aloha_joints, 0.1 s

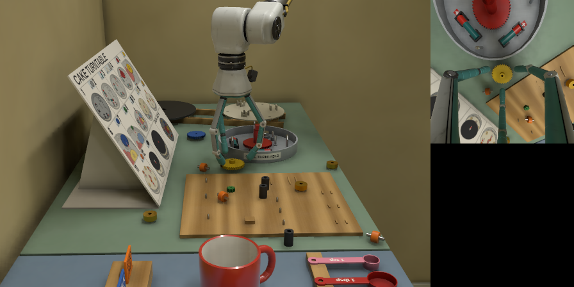R joints 100 73 -122 116 82 -69 -47, 468 -416 33, -1 0 -100, -1 100 0, 64, tips 0 -39 200, 34 19 199, -33 19 199. Torso joints 409. Base. Camera 910 558 459, -36 -87 -35, -92 38 -1
[1.742, 1.282, -2.125, 2.019, 1.431, -1.196, -0.827, 0.37, 0.000, -0.039, 0.200, 0.034, 0.019, 0.199, -0.033, 0.019, 0.199, 0.409, 0.000, 0.000, 0.000]

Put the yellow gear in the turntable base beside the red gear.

[1.710, 1.278, -2.132, 2.012, 1.402, -1.156, -0.819, 0.37, 0.000, -0.039, 0.199, 0.034, 0.019, 0.199, -0.033, 0.019, 0.199, 0.409, 0.000, 0.000, 0.000]
